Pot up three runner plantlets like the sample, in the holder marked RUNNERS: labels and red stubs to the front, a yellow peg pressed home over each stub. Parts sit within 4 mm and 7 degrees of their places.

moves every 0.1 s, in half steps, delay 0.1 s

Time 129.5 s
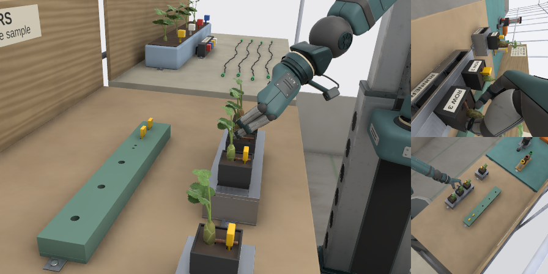C524 R518567405438574526464503407013t515528624i515566625m507544570e622473451

Rm500500502
Rm500500502
Rm500500502
hold
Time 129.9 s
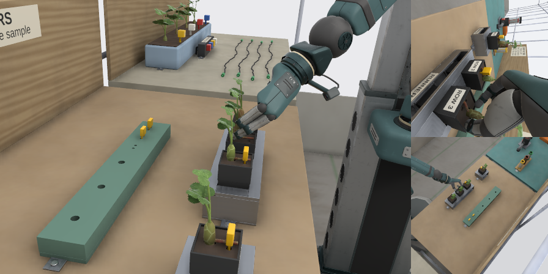C524 R518567405438574526464503407014t515527624i515567625m507544572e622473451

Rm499500502
hold
R502496498
R517478495500498502500
R532456489500494502500t500496500i500503500
R532432489500494500500
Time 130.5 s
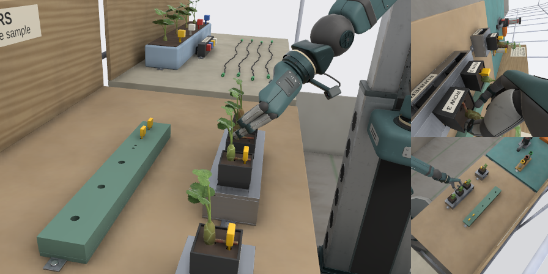C524 R520565404438574525465502406014t515527624i516567625m506544574e625473452

R520412491
R503394492
R485388492
R450404482500500502500
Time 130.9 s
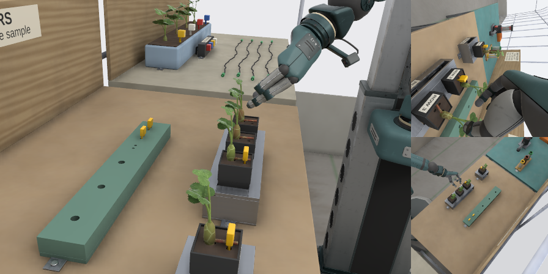C524 R524547402437574523468502405019t515523624i516570625m506544574e635471457

R416432470501502504500
R391464462501502504500
R383486459501502504500
R383496459501500506500
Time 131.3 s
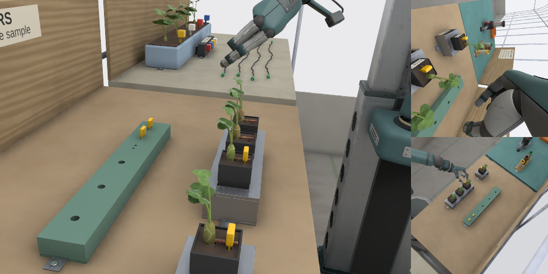C524 R508531396436573524467502406019t515523624i516570625m506544574e625473452

R381500458501500508500
R381502457
R381504457499500506500
R381506457499500508500
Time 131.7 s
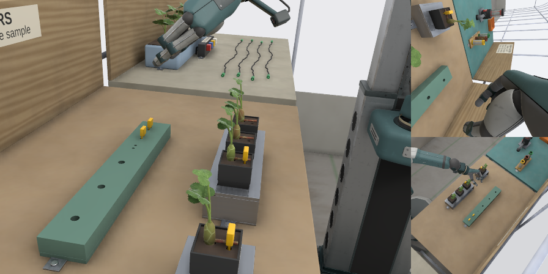C524 R483530387434571525466502406019t515523624i516570625m506544574e603482442

R381512457501500508500
R393536460
R410564467501500506500
R444578481
